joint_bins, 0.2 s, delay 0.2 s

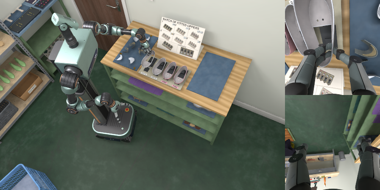R joints -21 9 140 7 -97 -67, 362 -253 166, 37 0 -93, 26 96 10, 126, tips 0 -75 146, 12 74 147, -12 74 147. L joints -5 43 106 47 -85 -20, 436 392 114, 18 -11 -98, -84 50 -21, 0, tips 0 6 145, 12 -7 147, -12 -7 146. Torso joints 876. Base. Camera 861 -910 1726, -21 46 -86, 97 19 -14

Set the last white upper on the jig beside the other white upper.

128 128 128 128 128 128 255 128 128 128 128 128 128 128 128 128 128 126 126 126 129 126 0 128 128 128 128 128 128 128 128 128 128 128 128 128
